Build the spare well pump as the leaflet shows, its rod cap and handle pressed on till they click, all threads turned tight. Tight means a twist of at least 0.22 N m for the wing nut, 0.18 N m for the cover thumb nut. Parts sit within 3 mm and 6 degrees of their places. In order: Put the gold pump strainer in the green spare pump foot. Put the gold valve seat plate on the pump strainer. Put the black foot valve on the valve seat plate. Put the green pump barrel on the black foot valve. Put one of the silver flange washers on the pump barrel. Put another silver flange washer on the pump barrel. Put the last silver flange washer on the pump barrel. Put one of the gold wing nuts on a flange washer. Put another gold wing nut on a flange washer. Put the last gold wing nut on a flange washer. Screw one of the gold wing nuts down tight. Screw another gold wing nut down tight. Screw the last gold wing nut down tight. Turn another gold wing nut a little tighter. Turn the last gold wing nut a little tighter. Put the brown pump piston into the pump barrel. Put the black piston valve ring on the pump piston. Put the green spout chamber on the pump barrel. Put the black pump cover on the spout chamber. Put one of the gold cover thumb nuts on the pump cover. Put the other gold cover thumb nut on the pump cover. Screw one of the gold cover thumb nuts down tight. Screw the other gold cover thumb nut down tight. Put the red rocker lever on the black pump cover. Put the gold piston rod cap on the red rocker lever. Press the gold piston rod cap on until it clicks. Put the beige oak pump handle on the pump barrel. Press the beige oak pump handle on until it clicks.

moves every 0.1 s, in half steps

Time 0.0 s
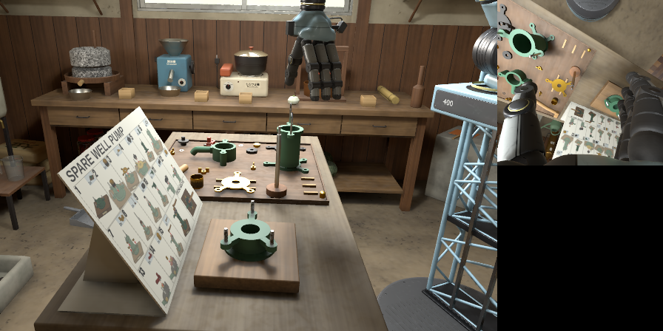C522 R540546511500600500537500407152t500408676i530590678m500590678r470590678e630414543

hold
R500494500
R500482500e500482500
R500466500e498464500
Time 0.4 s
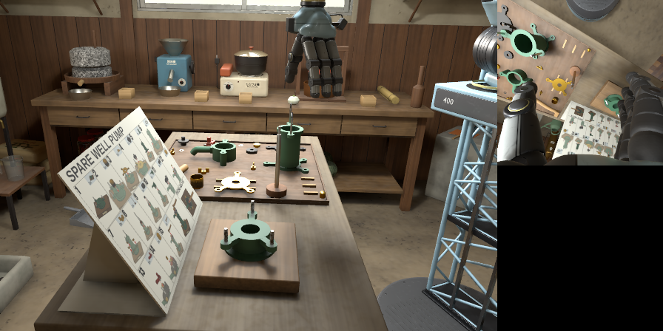C522 R540543510500600500537500407152t500408676i530590678m500590678r470590678e630412543

R500452500e500454500
R500446500e504454500
R500450500e504456500
R500458500e500458500
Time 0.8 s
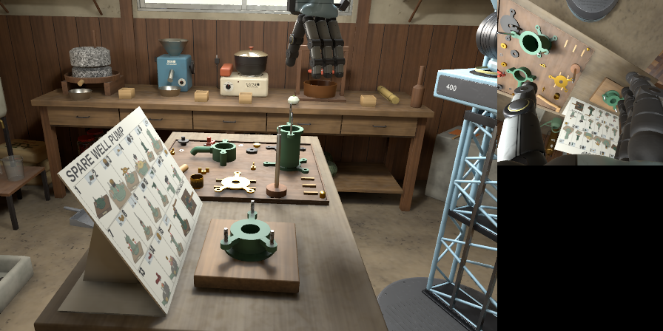C522 R540532510500600500537500407152t500408676i530590678m500590678r470590678e631402543

R500462500e498460500
R500470500e494462499
Re494476499
R500498500
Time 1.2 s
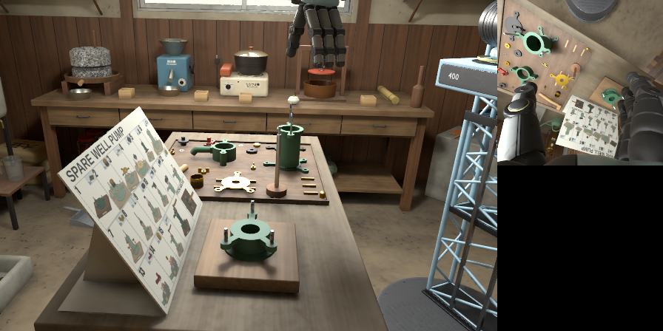C522 R540527510500600500537500407152t500408676i530590678m500590678r470590678e630395543

hold
hold
hold
hold
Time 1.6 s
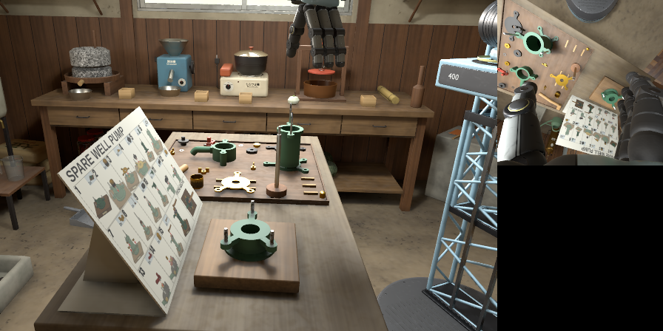C522 R540528510500600500537500407152t500408676i530590678m500590678r470590678e630395543

B508500495
B521500486
B536499476
R492504501 B548499468
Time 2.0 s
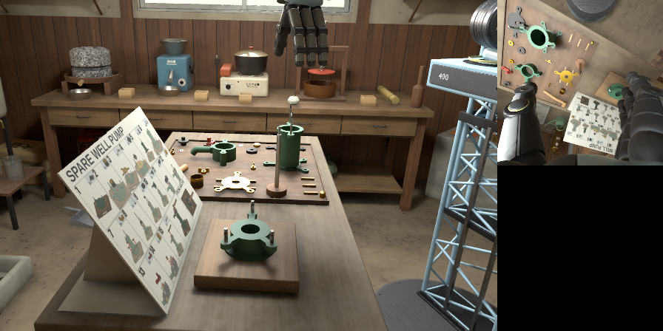C522 R528527515499600500532500405152t500408676i530590678m500590678r470590678e622395542

B554498465
B554498464
B549499468
B540499475
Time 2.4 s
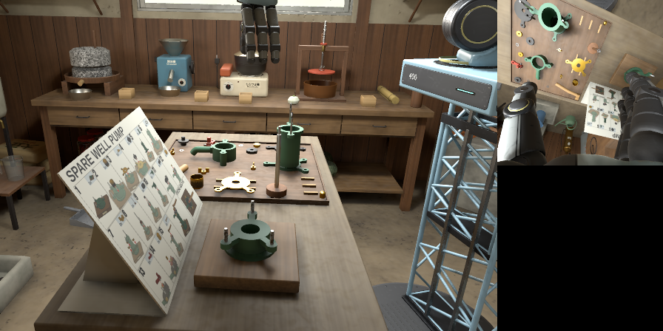C522 R503528524500600500523500403152t500408676i530590678m500590678r470590678e600395542

B526499483
R506498499 B510500493
R506496499
R506496499
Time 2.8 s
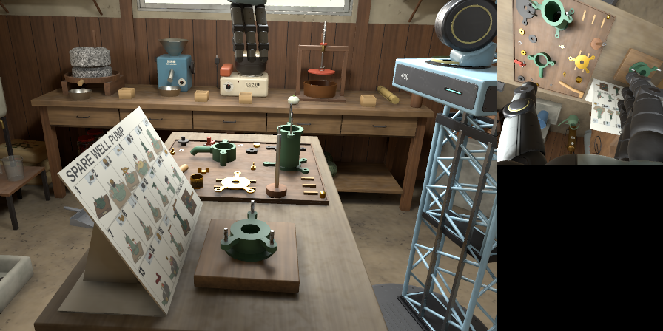C522 R500527527500600500521500402152t500408676i530590678m500590678r470590678e594395543

hold
hold
hold
hold
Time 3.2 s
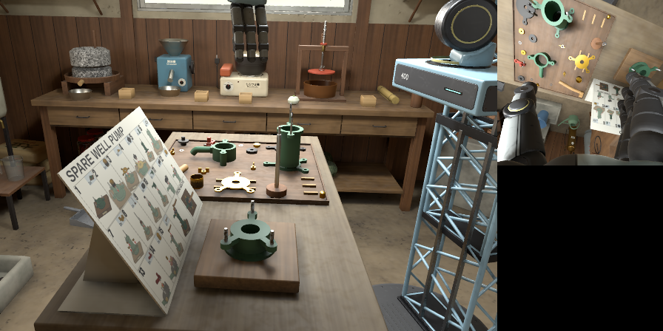C522 R500528527500600500521500402152t500408676i530590678m500590678r470590678e594395543

hold
R502502504
R519504524500504500500
R541506547500510500500
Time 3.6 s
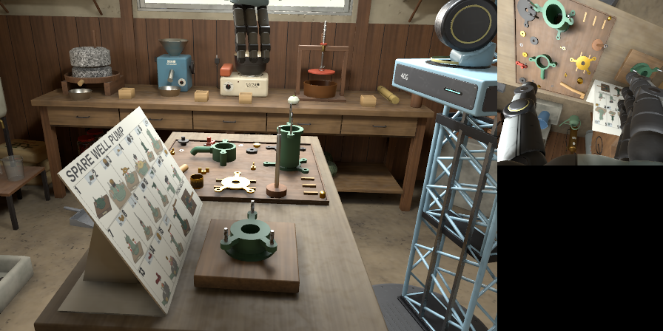C522 R502528530500600500519500402152t500408676i530590678m500590678r470590678e595394543

R560514571500516500500
R571520585500520500500
R576524589500524500500
R574522589500524498500
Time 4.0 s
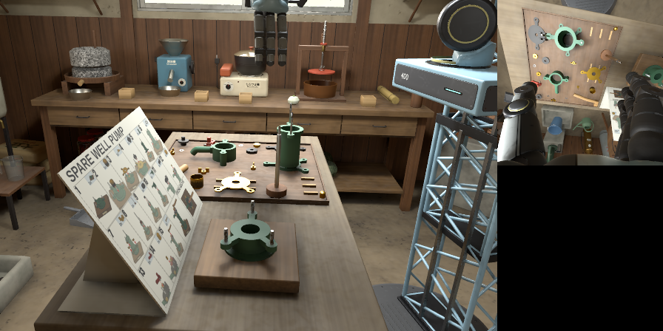C522 R518533548499600500503500400152t500408676i530590678m500590678r470590678e606391545

R560520573500518498500
R544516553500510498500
R525510529502506500500
R511504513
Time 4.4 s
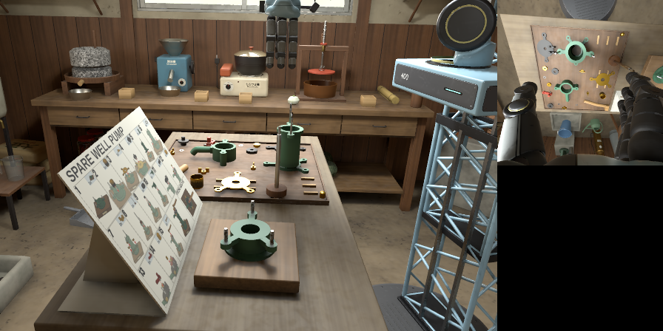C522 R526536558499600500495500400152t500408676i530590678m500590678r470590678e611389546

R504500502
R500500500
R500500500
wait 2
R500500500i500502499r500502499
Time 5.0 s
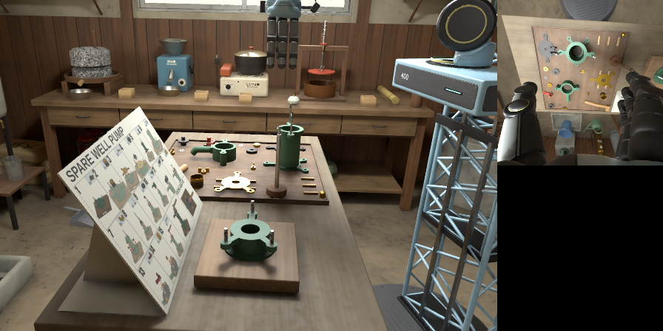C522 R526536558500600500495500400152t500408676i530590678m500590678r470590678e611389546

Ri500511495r500511495
Ri500517491r500517491
Ri500523487r500523487
Ri500521487r500521487
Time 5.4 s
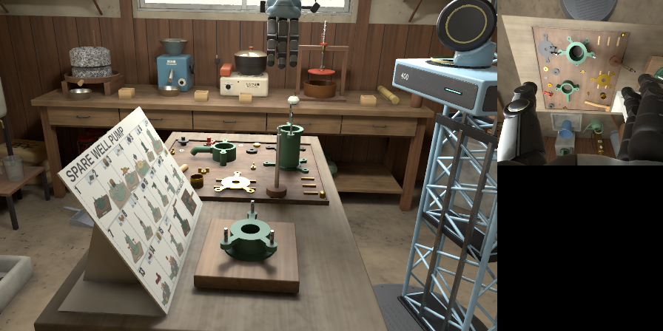C522 R526536558500600500495500400152t500407676i530612667m500590678r470612667e611389546

Ri500517487r500517487
hold
hold
hold
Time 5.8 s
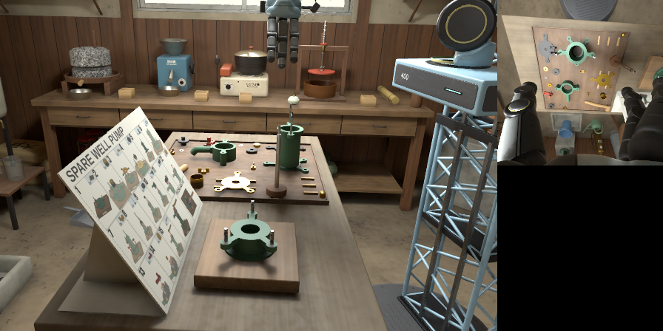C522 R526536558500600500495500400152t500407676i530624657m500590678r470624657e611389546

R487514490500496500500t500504500m500497500
R472530481500494500500t500507500i500501500m500493500r500501500
R461544475500490500500t500509500m500491500
R455550473500486500500t500510500m500490500
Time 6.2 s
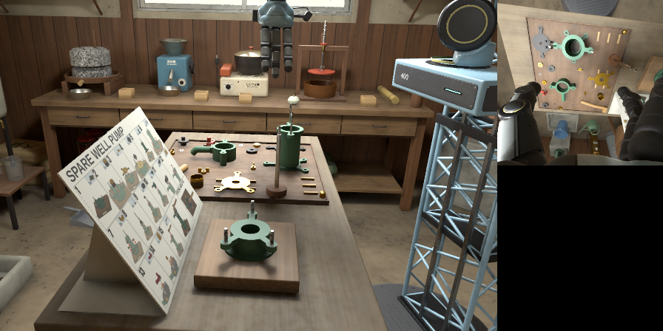C522 R520543554500600500501500400142t500416676i530626656m500581679r470626656e603392548

R450558466500482500500t500510499m500490499
R446566462500480500500t500508499m500490499
R442570461500478502500t500507500m500490500
R442568463500476502500t500506500m500490500
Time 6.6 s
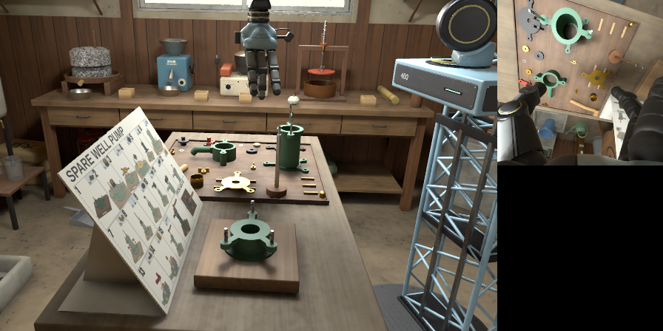C522 R509556547501600500514500401121t500425676i530625657m500570678r470625657e585400551

R444566463500474502500t500507500m500489500
R444568461500474502500t500508500m500489500
R444568461500474502500t500508499m500489500
R442568461500474502500t500508499m500489500
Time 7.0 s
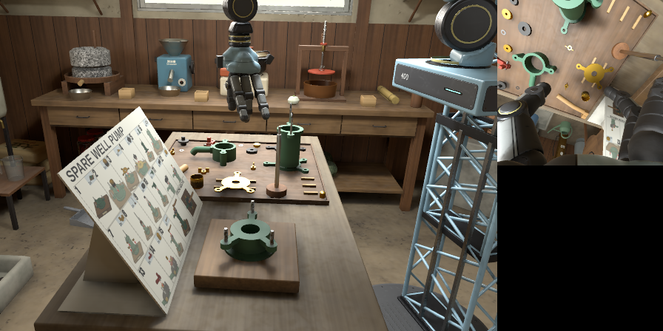C522 R495572538501600500536500407097t500435676i530625657m500554678r470625657e568412551

R444568463500474502500t500508500m500489498
R444568461500474502500t500509500m500489492
R444568461500474502500t500509500m500489488
R444568463500476502500t500510500m500490485
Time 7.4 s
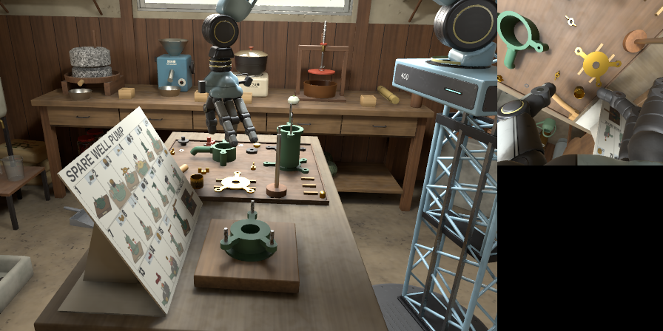C522 R482588530501600500554500416072t500444676i530625657m500539668r470625657e552426550

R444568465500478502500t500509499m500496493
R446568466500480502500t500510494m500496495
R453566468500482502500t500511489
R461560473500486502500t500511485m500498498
